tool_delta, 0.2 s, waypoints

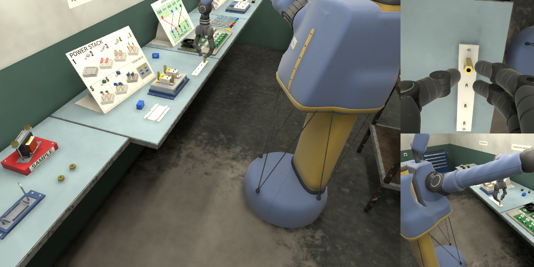R 40 690 1619, 1 100 0, 94 -1 -34, 18, tips 0 -21 176, 15 19 178, -15 19 178. Base. Camera 1579, 2 63 77, 100 -3 0

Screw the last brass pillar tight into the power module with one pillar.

R500500510500500500501t500500500i500500500m500500500
